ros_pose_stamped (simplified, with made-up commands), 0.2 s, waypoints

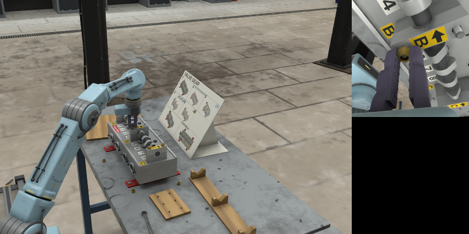R 555 377 185, -1 -1 -100, 98 -22 -1, 12. Base. Camera 83 -1005 922, 39 81 -43, 90 -43 1
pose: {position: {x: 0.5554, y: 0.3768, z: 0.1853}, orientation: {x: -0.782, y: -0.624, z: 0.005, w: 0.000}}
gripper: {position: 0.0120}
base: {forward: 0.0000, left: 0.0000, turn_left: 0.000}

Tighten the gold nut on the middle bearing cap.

pose: {position: {x: 0.5547, y: 0.3748, z: 0.1853}, orientation: {x: -0.901, y: -0.433, z: 0.004, w: -0.004}}
gripper: {position: 0.0000}
base: {forward: 0.0000, left: 0.0001, turn_left: 0.000}
